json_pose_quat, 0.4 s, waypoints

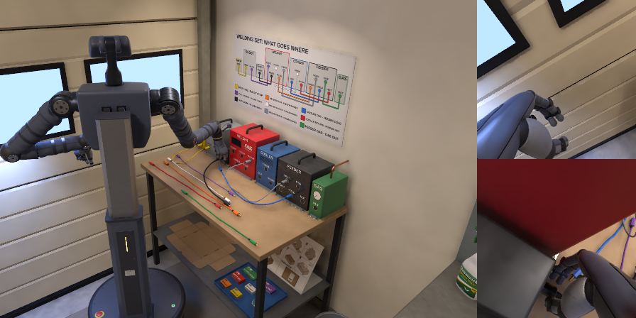R 498 -540 870, 43 10 -90, -79 -44 -42, 27, tips 14 26 124, 24 68 126, 7 67 126, -10 41 63, -22 40 58. L 290 201 986, 16 -11 -98, -86 -50 -9, 23, tips 15 -27 125, 24 -66 126, 7 -66 125, -10 -40 66, -22 -40 59. Base. Camera -1672 -212 1938, 88 -18 -44, -18 -98 3
{"right": {"position": [0.498, -0.540, 0.870], "rotation": [0.155, -0.833, 0.506, -0.162], "gripper": 0.027, "thumb": [0.014, 0.026, 0.124], "index": [0.024, 0.068, 0.126], "middle": [0.007, 0.067, 0.126], "ring": [-0.010, 0.041, 0.063], "little": [-0.022, 0.040, 0.058]}, "left": {"position": [0.290, 0.201, 0.986], "rotation": [0.007, 0.860, -0.501, 0.098], "gripper": 0.023, "thumb": [0.015, -0.027, 0.125], "index": [0.024, -0.066, 0.126], "middle": [0.007, -0.066, 0.125], "ring": [-0.010, -0.040, 0.066], "little": [-0.022, -0.040, 0.059]}, "base": [0.000, 0.000, 0.000]}

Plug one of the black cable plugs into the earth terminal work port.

{"right": {"position": [0.459, -0.493, 0.892], "thumb": [0.014, 0.025, 0.125], "ring": [-0.010, 0.040, 0.065], "little": [-0.021, 0.039, 0.059]}, "left": {"gripper": 0.024, "thumb": [0.015, -0.028, 0.125], "little": [-0.022, -0.040, 0.060]}}
